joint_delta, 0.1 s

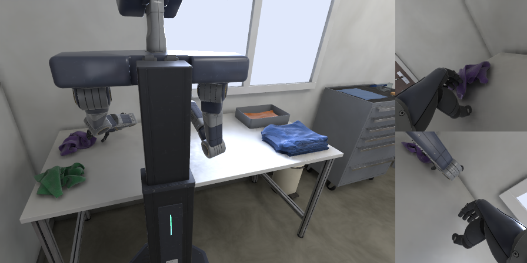R joints 29 15 -42 106 24 -76 -17, 476 -81 927, 8 6 -100, 80 59 10, 44, tips 15 17 124, 21 77 125, 4 77 126, -12 76 122, -28 79 109. L joints 6 49 -64 32 -14 -102 128, 573 326 839, 10 53 -84, 8 -84 -53, 62, tips 15 -9 124, 21 -85 125, 4 -85 125, -12 -86 122, -28 -88 110. Torso joints 641. Base. Camera -680 74 1491, 85 -26 -46, -27 -96 4

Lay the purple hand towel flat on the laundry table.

Rt500500500i500500500m500499500r500500500l500500500 L519486496518479504552499t500500500i500500500m500500500r500500500 B500500500
